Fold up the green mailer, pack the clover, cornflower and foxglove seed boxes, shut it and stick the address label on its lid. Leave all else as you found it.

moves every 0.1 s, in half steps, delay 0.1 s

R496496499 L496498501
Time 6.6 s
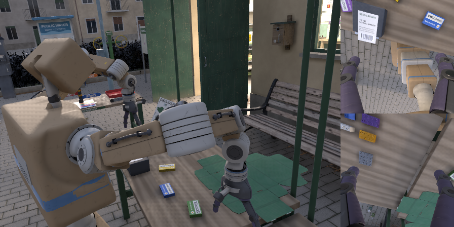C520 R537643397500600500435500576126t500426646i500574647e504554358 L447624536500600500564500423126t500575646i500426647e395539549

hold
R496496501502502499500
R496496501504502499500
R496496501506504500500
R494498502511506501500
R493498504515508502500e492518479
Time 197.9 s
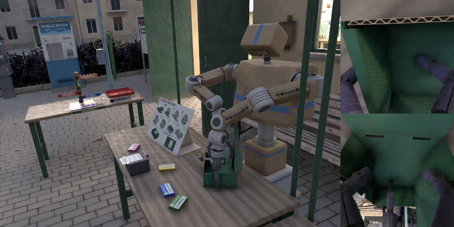C520 R556682562491587451598500482089t500447646i500552646e529596631 L543694517495600494518506598059t500538638i500462638e592592515

R514490567
R514490567i500501500 Lt500503502
R512492553i500499500
R505496526t500501500
R502498506
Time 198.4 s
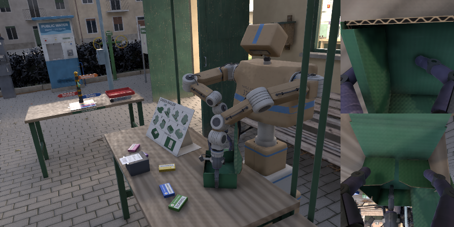C520 R559681578491587451598500482092t500446646i500554646e525595641 L543694517495600494518507598059t500537637i500462638e592592515

hold
hold
R502498499
R502498501500496500500t500505500i500494500
R505498511502476506500t500511497i500487496
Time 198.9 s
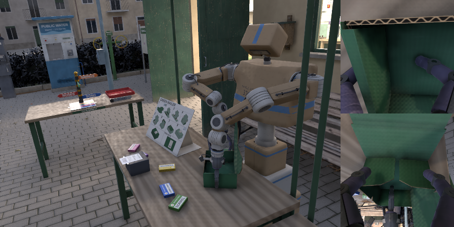C520 R559681578491587451598500482090t500447646i500553646e525595642 L543694517495600494518507598059t500538637i500462638e592592515

R508496523505454509500i500487495
R510496528508444512500t500508496i500486488e487482537
R510494528508440512500t500505495i500488487e494480531
R509494526506440513500t500506492i500496493e494484531
R509496526506440513500i500497495e496480522
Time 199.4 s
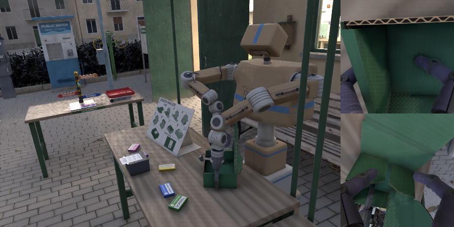C520 R561680584503589454596510526055t500460640i500532634e523593649 L543694517495600494518507598059t500538637i500462638e592592515

R509496526508442512500t500503496e497478511
R509496526508442512500t500501498i500498498
R511496526506442513500t500502497
R512498528506440513500t500503496
R514500529506440513500t500504496
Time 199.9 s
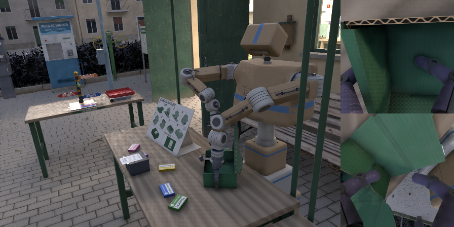C520 R563680591515592464568517571049t500465633i500531631e522588653 L543694517495600494518507598059t500537637i500462638e592592515

R517502531503442512500t500501501i500497499
R523512537496446509500t500502502i500494498
R529524544490454503500t500500501i500499500e495522536
R535538546482474495500t500502498i500502501
R534542541478494487500
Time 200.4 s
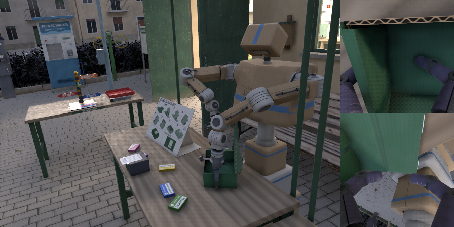C520 R569684601524592470527524593043t500468632i500528630e522588656 L543694517495600494518507598059t500538637i500462638e592592515

R521528525485502490500e507556579
R509510510t500500499e506528538
hold
hold
hold
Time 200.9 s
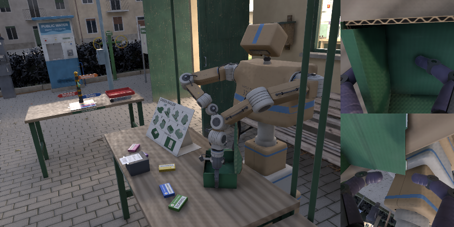C520 R573689605529588462529530591044t500469630i500530631e523599670 L543694517495600494518507598059t500537637i500462638e592592515

hold
R514524498496502501500
R526548495490504503500
R524550487488504503500 Lt500503503
R508536477490504503500
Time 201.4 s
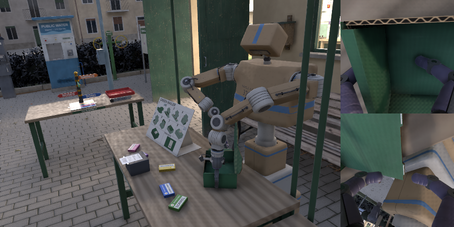C520 R576695605528586458530534589044t500469630i500530631e524605671 L543694517495600494518507598059t500537637i500462638e592592515

R501518465492504502500
R497500457
R495478466
R496460478
R492448486501500502500e487454481
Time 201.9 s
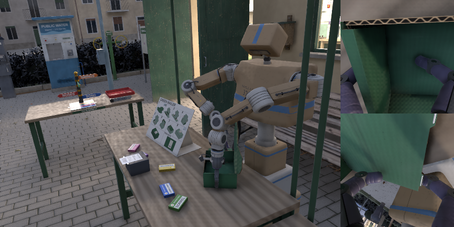C520 R575697597526585454531538587044t500469630i500530631e525610667 L543694517495600494518507598059t500537637i500462638e592592515

R484442486501500504500
R469442484503500512500
R457444481505500517500
R449438474505500526500i500499499 Lt500504502
R449436466506500529500
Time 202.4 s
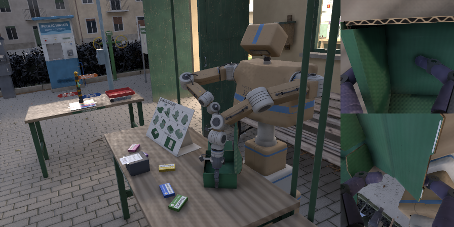C520 R567682592518588455528539588046t500469630i500532631e522597662 L543694517495600494518507598059t500537637i500462638e592592515

R454434452508500535500
R461436442508500537500i500498499
R471442425507500527500
R478452413506500515500i500497499e538442417
R482472405513500503500
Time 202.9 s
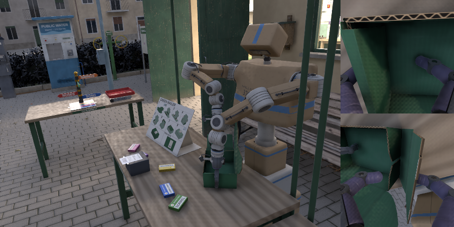C520 R556667578494592460517540590046t500469630i500531630e526576640 L543694517495600494518507598059t500538637i500462638e592592515

R485484413518500499500
R501490487508500498500 Lt500503502
R515486569493500498500 Lt500502503
R516478614488500493500i500499500
R514474621494500485500
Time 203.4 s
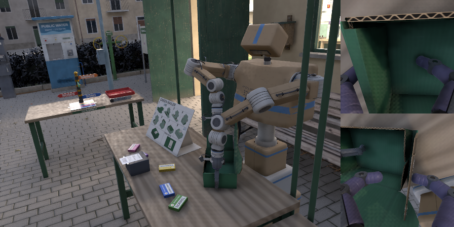C520 R554663571494594466517535592044t500469630i500530630e531570633 L543694517495600494518506598060t500539637i500462638e592592515

R514482619507498479500
R515498614516496477500i500501500e484498608
R516516614520496476500e491508596
R518532605519496480500
R519558592517498487500
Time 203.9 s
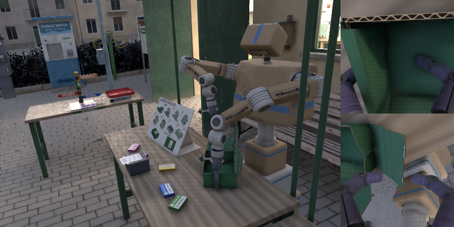C520 R558662605512595472522525594044t500469630i500530630e524570662 L543694517495600494518507598059t500537637i500462638e592592515

R516582574515498494500 Lt500503502
R509600539
R503602510504498499500
R501564498
R503524497
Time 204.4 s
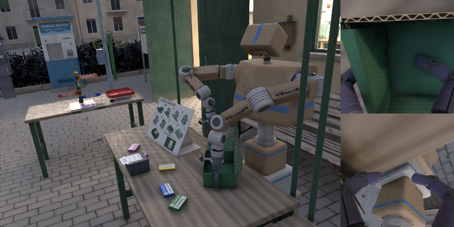C520 R561685617518597481521515597045t500469630i500530630e522587669 L543694517495600494518507598059t500537637i500462638e592592515

hold
hold
R497494459498502507500
R494490423494504514500e497490422
R494478408493504519500e502476402
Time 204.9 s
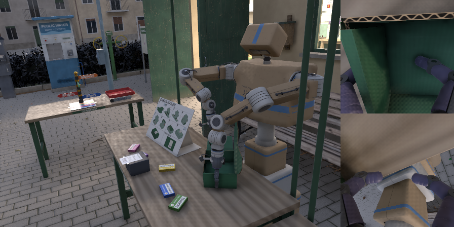C520 R560686612514597478521518596045t500469630i500530630e522590666 L543694517495600494518507598058t500537637i500462638e592592515

R494464410491502519500
R496460418489502522500
R494466425485502523500
R493474429484500519500
R492482432483500513500
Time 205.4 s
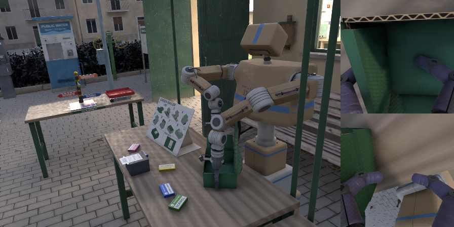C520 R558679592498595470519530593045t500469630i500530630e524584644 L543694517495600494518507598059t500538637i500462638e592592515

R490492434479500508500
R488498435477500506500
R490504441479500506500i500500501 Lt500502503
R491508444482500503500t500498501
R493512452t500497501
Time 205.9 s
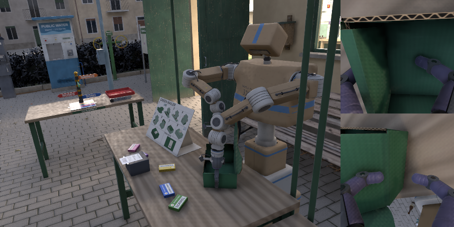C520 R555677575491588454516547587043t500471629i500530630e526588639 L543694517495600494518507598059t500537637i500462638e592592515

R494514462500500500500
R498518469512500499500t500495503
R498522478522500496500 Lt500503502
R500520485531500494500t500497502
R500518494538500494500
